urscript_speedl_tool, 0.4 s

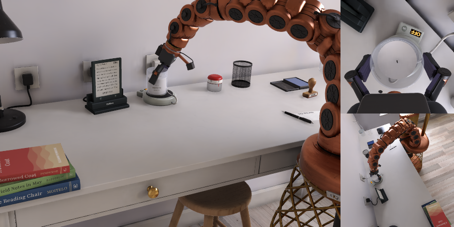R -34 549 1630, -40 91 13, 32 0 95, 96. Camera 636, 1 39 92, 100 -3 0

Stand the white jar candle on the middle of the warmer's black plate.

speedl(in_tool([-0.022, -0.010, -0.153, 0.00, 0.00, 0.00]), a=5)
rq_move(0)
